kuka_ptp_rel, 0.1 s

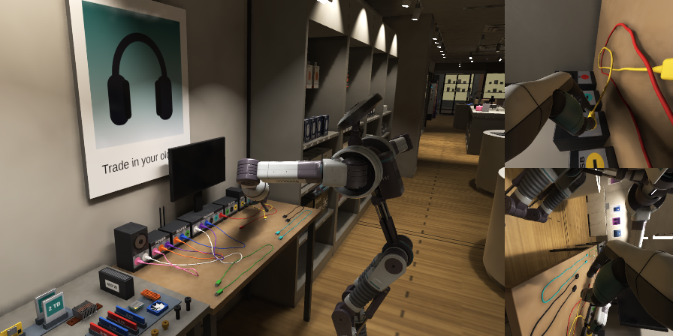R joints 98 104 -101 129 149 -47 -151, 417 -342 138, 61 44 -66, -50 86 12, 16, tips 21 33 153, 23 84 155, 9 54 92. L joints 111 22 -121 97 -16 -32 56, 808 -129 58, 82 -6 -57, -4 99 -16, 3, tips 19 -40 153, 25 -72 155, 9 -56 78. Torso joints 486. Base. Camera -318 1760 835, 49 -84 -24, -86 -50 1

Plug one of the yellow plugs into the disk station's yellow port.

R: GRIP(16.1)
L: PTP_REL {A1 -0.04, A2 -0.01, A3 0.03, A4 -0.09, A5 0.00, A6 0.06, A7 -0.02}
L: GRIP(0.0)
